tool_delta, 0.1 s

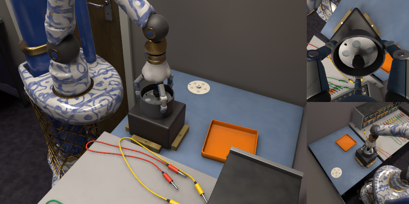R 3 591 709, 1 100 0, 98 -1 -21, 109, tips 0 -62 147, 55 32 147, -54 32 147. Base. Camera 1516, -1 65 76, 100 1 0

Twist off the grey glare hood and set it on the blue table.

R499500490500500500485t500530497i460477493m539477493 B500500500
